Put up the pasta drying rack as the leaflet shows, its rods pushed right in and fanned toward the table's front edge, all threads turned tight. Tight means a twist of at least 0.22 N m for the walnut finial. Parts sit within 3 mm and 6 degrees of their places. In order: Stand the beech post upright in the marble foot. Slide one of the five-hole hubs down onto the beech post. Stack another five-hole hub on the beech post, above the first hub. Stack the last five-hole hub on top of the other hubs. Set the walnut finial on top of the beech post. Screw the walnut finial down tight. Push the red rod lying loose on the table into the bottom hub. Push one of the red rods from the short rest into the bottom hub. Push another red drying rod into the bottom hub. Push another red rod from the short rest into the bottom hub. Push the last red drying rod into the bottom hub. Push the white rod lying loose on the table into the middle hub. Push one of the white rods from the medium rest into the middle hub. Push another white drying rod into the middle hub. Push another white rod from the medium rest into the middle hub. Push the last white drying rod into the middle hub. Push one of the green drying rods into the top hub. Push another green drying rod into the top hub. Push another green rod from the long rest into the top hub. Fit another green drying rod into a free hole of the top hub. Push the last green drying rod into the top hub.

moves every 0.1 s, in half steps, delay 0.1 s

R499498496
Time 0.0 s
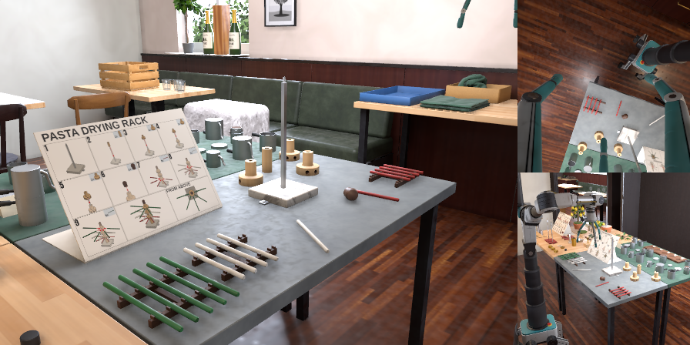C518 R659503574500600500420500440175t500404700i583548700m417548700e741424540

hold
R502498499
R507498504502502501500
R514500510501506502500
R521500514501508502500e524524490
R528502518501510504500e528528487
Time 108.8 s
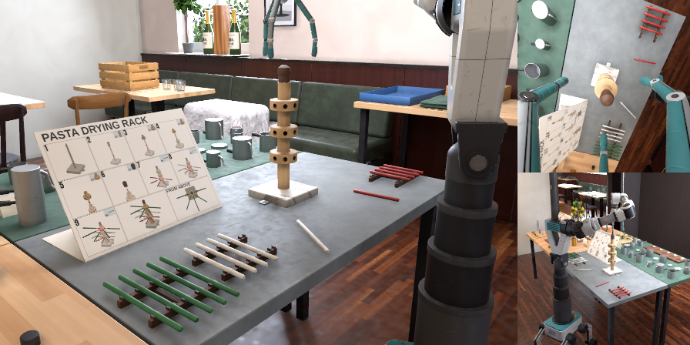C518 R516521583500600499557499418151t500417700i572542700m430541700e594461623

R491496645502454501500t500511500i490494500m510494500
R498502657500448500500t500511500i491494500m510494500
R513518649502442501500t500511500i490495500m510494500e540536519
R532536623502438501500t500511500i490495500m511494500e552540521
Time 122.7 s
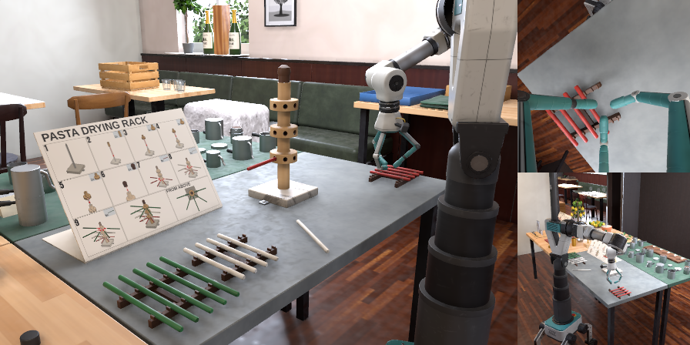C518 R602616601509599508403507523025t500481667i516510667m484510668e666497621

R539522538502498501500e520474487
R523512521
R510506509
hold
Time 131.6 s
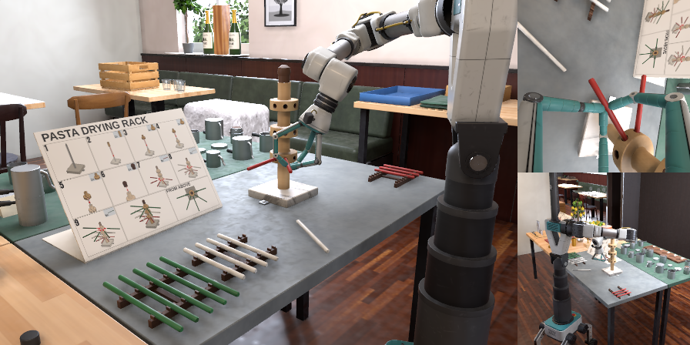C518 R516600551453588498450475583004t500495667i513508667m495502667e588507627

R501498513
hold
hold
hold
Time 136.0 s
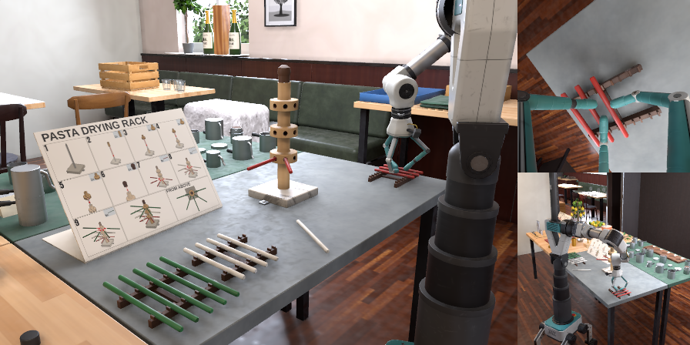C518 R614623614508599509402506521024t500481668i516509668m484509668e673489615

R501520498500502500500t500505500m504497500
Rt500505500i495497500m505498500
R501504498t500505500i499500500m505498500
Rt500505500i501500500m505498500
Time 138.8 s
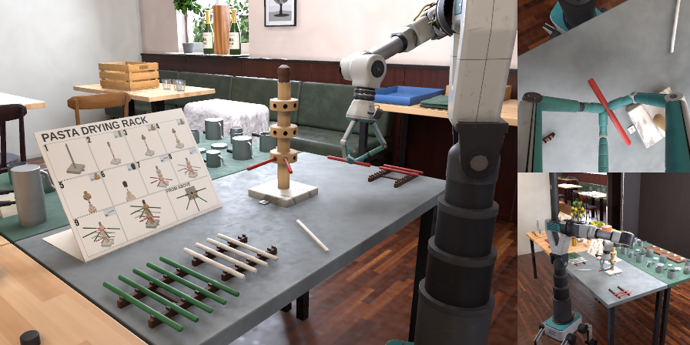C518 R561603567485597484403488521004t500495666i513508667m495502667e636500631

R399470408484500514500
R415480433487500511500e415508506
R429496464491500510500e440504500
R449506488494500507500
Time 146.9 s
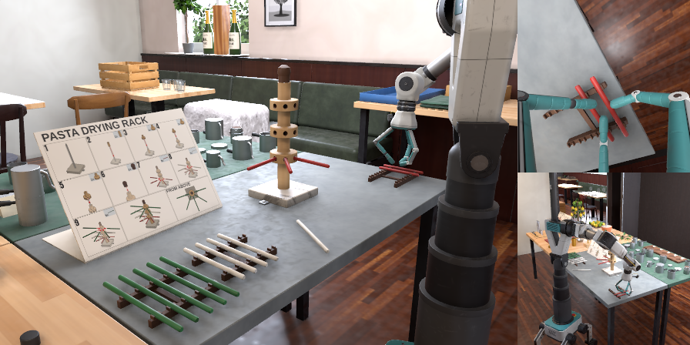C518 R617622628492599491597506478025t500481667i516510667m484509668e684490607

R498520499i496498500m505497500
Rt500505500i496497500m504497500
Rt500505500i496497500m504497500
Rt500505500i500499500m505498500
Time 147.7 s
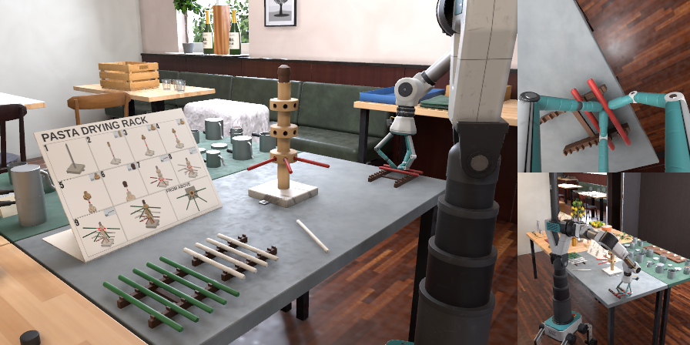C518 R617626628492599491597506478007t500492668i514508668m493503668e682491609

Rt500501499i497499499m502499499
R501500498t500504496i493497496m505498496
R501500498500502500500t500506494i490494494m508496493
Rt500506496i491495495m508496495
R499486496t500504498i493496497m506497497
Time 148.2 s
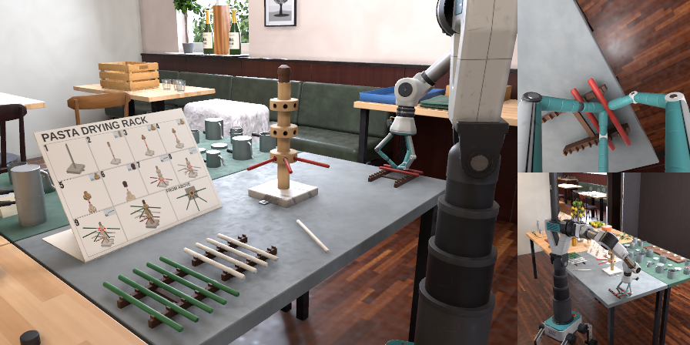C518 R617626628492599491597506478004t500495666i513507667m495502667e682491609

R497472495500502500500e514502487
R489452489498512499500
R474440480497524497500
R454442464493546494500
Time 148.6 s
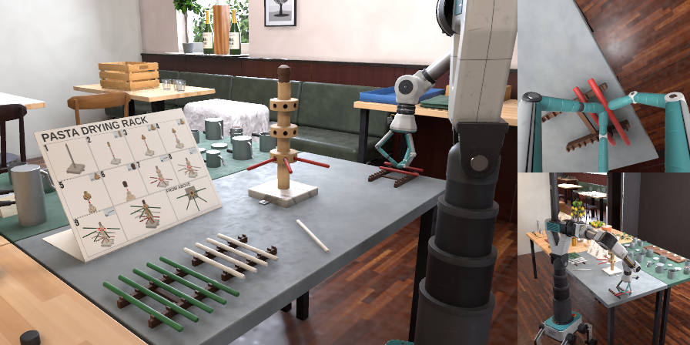C518 R617623628492599491597506476004t500494666i513507667m495502667e684491607

R433452450491566489500
R412462434487590486500e458504538
R397464424488606484500t500505497i492495496m507497496e445514547
R389462415486616482500i491495495m508497495e434524552
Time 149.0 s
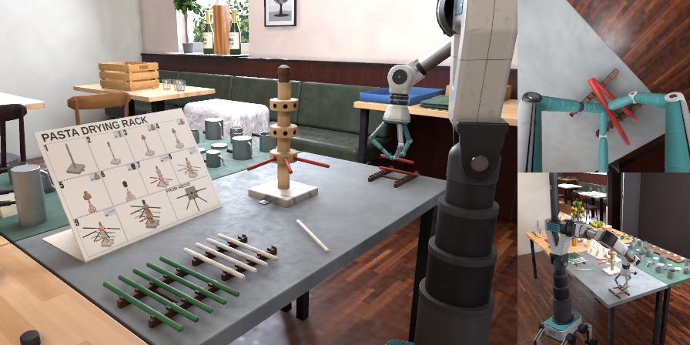C518 R605614619493599489580499440004t500494666i513507667m495502667e679489611

R385462412487620478500t500506497i490494495m509496495e419528559
R383460412487622478500t500506496e411530558
R382460411488622476500e402528560
R383460412488622476500e391530557
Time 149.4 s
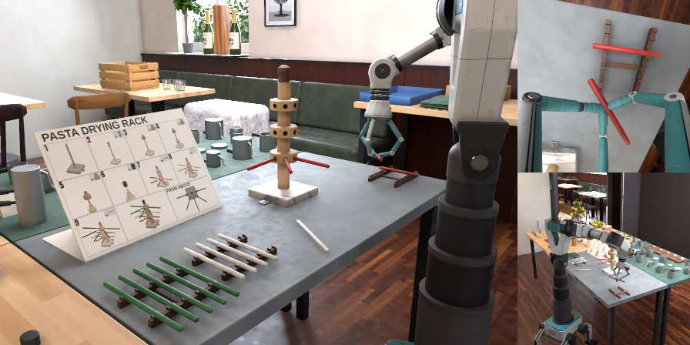C518 R589609607496599486533488406004t500495666i512507667m495502667e670492618

R383460412490622475500
R385462412490620475500
R391464416492616475500
R402468425494602478500
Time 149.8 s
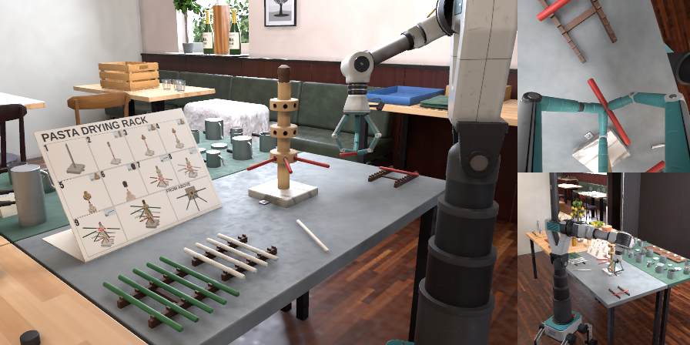C518 R570603593499598482465483408004t500495666i512507667m495502667e650497627

R416474435495586480500
R428488453496562484500
R439502466498540491500
R455510483499520496500
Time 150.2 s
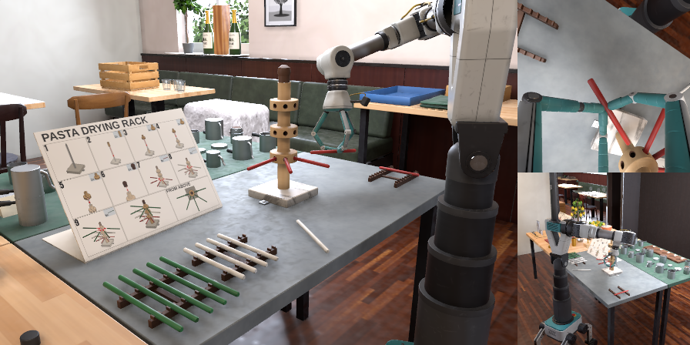C518 R555599582501598480423488438004t500495666i512507667m495502667e631500632

R472508490t500504498i493496497m506498497
R487504496
R495500496499502502500
hold
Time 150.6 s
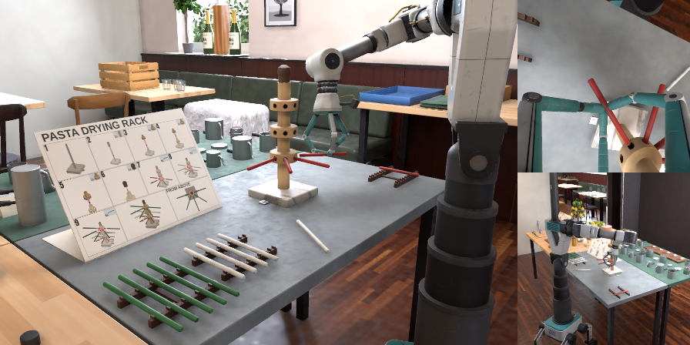C518 R549600580501598479417489445004t500495666i513507667m495502667e624502632

hold
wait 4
R503498497
hold
R505498497
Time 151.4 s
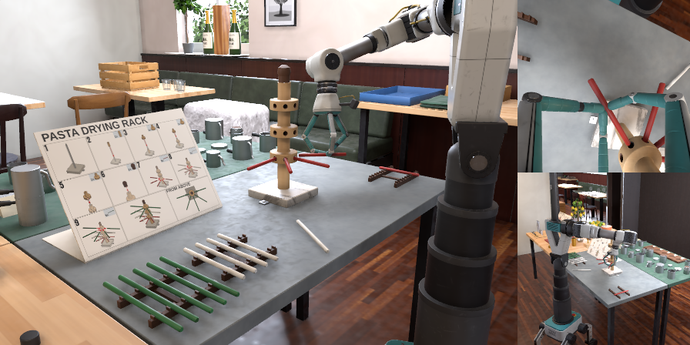C518 R549600580500598479417489446004t500495666i513507667m495502667e624502632

R503498497501500498500
hold
hold
hold
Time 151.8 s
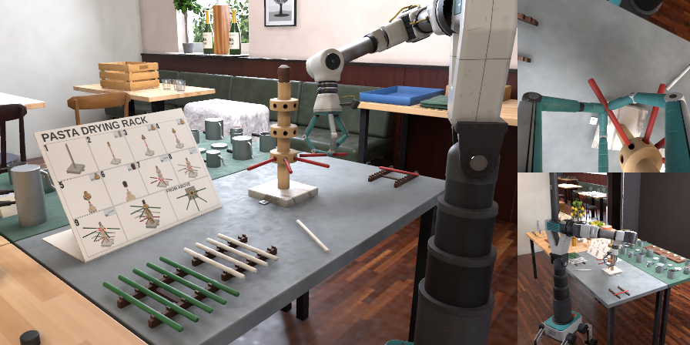C518 R549601580501598479417489446004t500495666i513507667m495502667e624502632

hold
hold
R500498494501500502500
R498498493
R496496493
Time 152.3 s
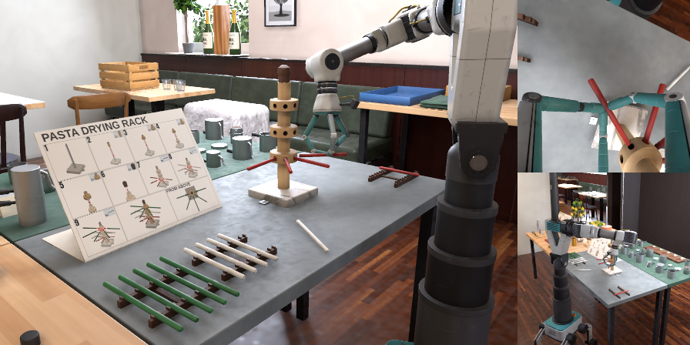C518 R549601580501598479417489446004t500495666i513507667m495502667e624502632

R495496495
R495498496
R494498498
R494498498
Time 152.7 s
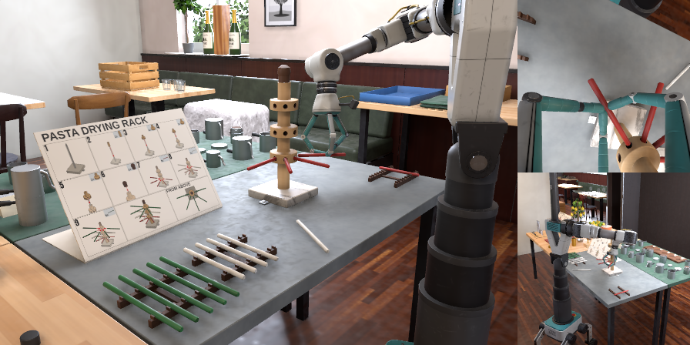C518 R548600579500598479417489446004t500495666i513507667m495502667e623502632

R492498498
R490498497
R488498497
R488498497
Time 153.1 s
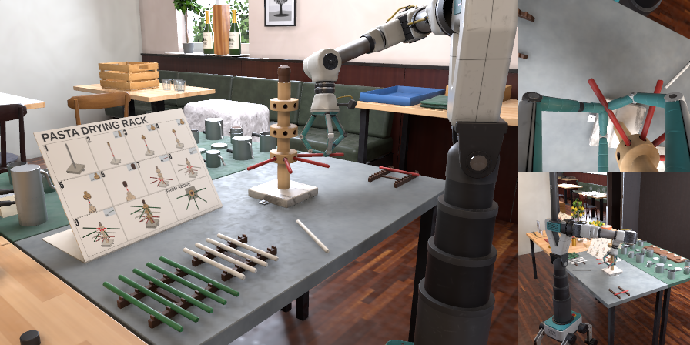C518 R546601579500598479417489446004t500495666i513507667m495502667e621502633

R487496496
R487496496
R487496496e489494501
R487498496
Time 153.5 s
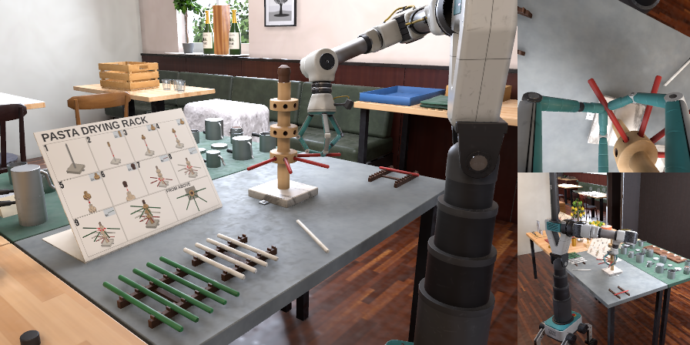C518 R544600579500598479417489446004t500495666i513507667m495502667e619502633

R487498496
R487498496
R490498497
R494498498
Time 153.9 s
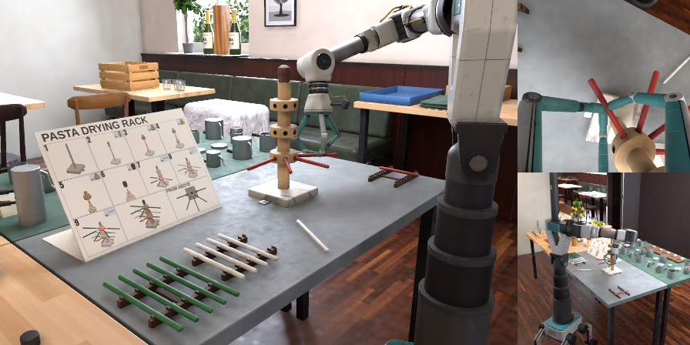C518 R542600579500598479417489446004t500495666i513507667m495502667e617502633

hold
hold
hold
Rt500502498i494497497m504499497
R501496498t500496500i498499499m498502499
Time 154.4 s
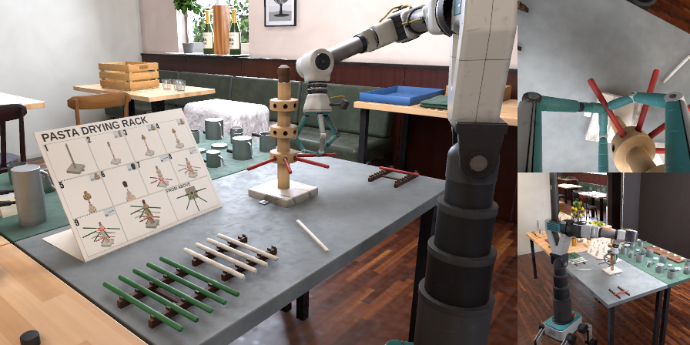C518 R541601579500598479417489446004t500494666i513507667m495502667e616502633

R501494498t500489501i502502500m491506500
R502492499t500488502i504503501m489508501
R504482499t500491501m491507501
R510474503m496503500
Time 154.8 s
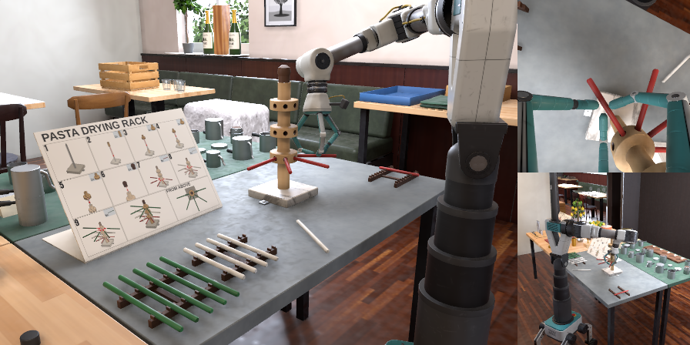C518 R541600579500598479417489446022t500483668i515509667m485508667e616502633

R520462510t500499500
R538462519501498502500
R564480530503496503500
R590504542505492505500
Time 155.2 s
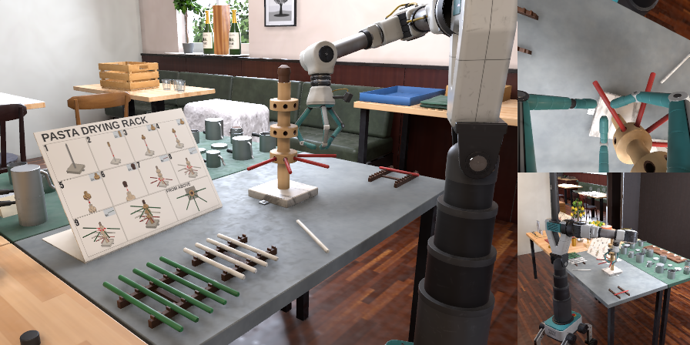C518 R546594582499598480417488445026t500481668i517510668m483510667e625500633

R614530552505490505500
R631544559507488506500
R642550564507488506500
R644552565507488506500
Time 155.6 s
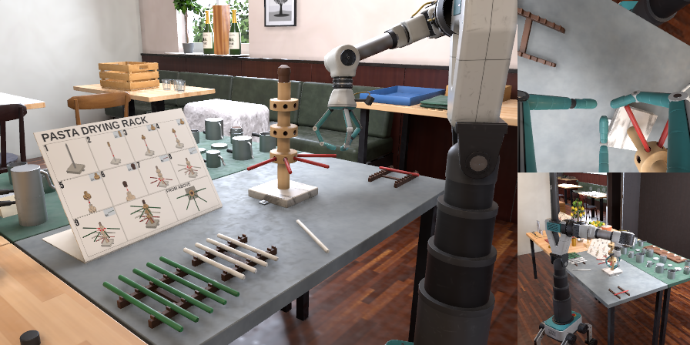C518 R563600591497598482421487440026t500481668i517510668m483510667e641498630

R646552565507488506500e644470438
R646552565507488504500e633472433
R646552565509488505500
R644552565509488505500
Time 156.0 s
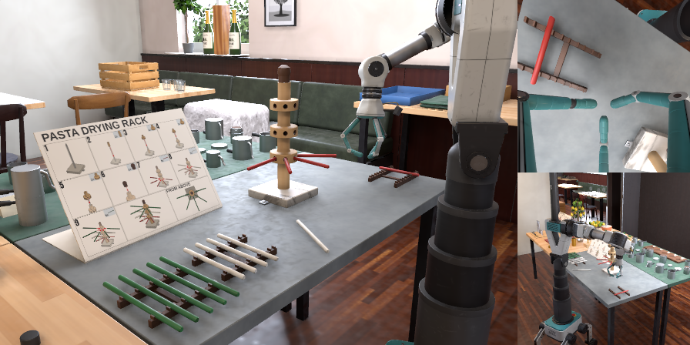C518 R589610603495599486426487434026t500481668i517510668m483510667e670493618

R637550561509488507500
R626544556507488506500e573476439
R605536548507490504500e555486451
R582528535
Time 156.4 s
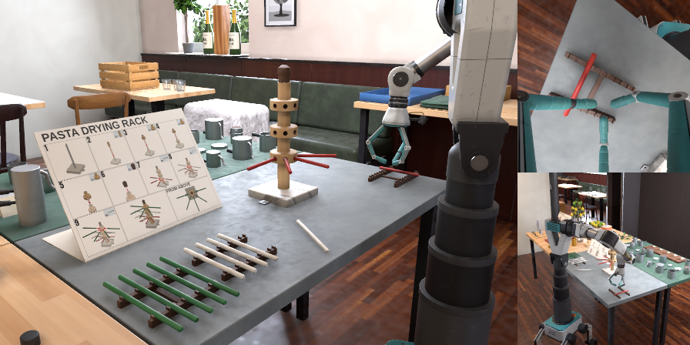C518 R608617612492599489431487429026t500481668i517510668m483510667e681489610

R552518523504496501500
R530510512
hold
hold
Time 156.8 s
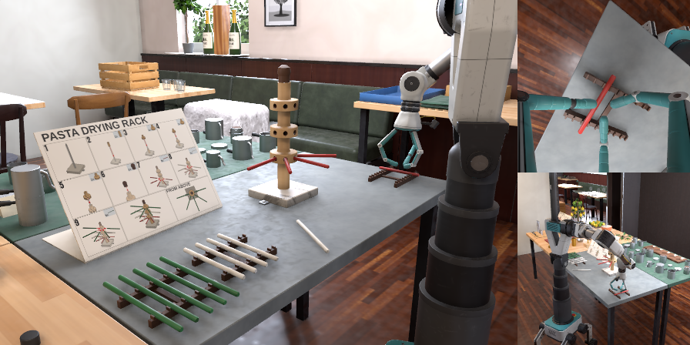C518 R617620617492599491432487427026t500481668i517510668m483510667e686487605

R501498498
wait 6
R496498499
hold
hold
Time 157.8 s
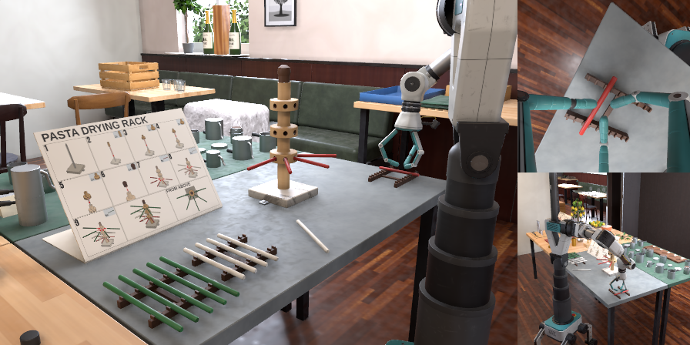C518 R617620617492599491432488427026t500481668i517510668m483510667e686487605

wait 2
R499504498
R499512498
R499522498
R499528498t500503500i497498500m502499501
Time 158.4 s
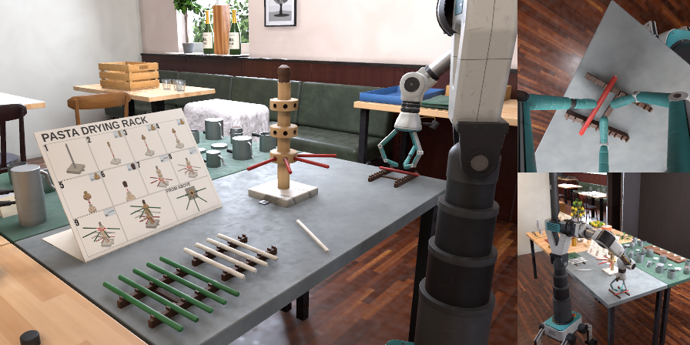C518 R617622617492599491432488427026t500481668i517510668m483510667e685488606

R496526499t500505500i495497500m504498501
R498520499t500505500m504497500
Rt500505500i495497500m505497500
R499504498t500505500i495497500m505497500
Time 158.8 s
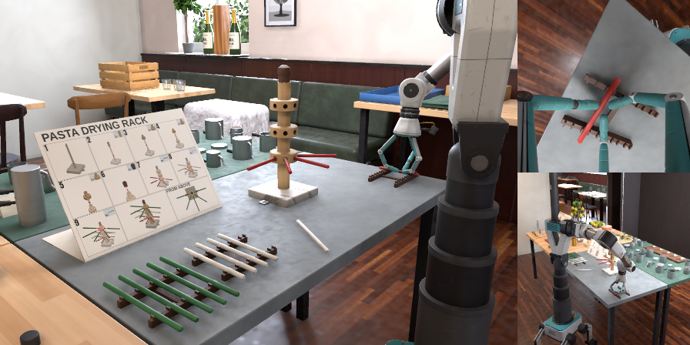C518 R617626617492599491432488427016t500486668i512507668m487508668e683489608

Rt500499500
Rt500499499i495497499m505497499
Ri495496499m505497499
Ri500499500m504497500
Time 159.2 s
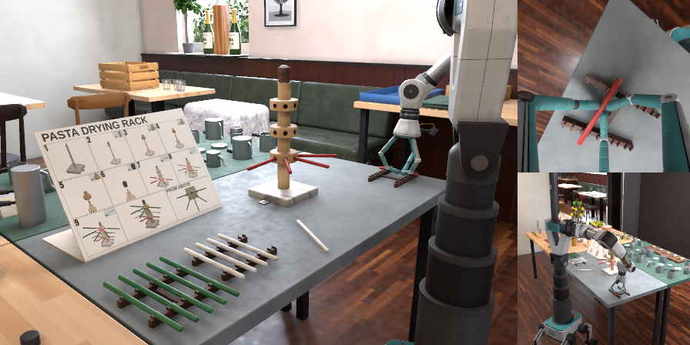C518 R617626617492599491432488427009t500485668i507505668m492505668e682489608

Ri502500500m504497500
Ri499498499m501499499
Rt500504498i494496497m504497497
Rt500507496i491494495m507495494
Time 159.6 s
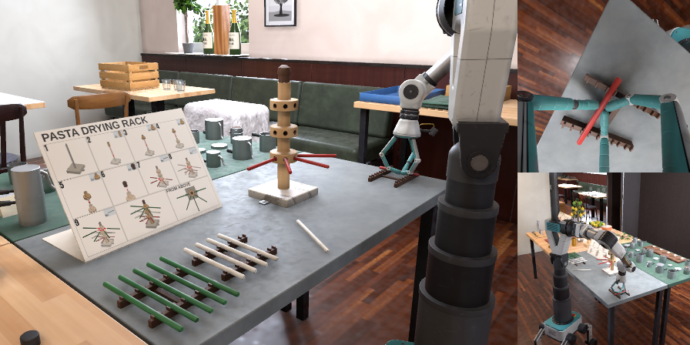C518 R617626617492599491432488427007t500485668i507505668m495504668e682489608

R499490498t500509495i490494494m509494494
R499478498
R491462495502494501500m509494494e517496484
R479444492504488501500i492494495
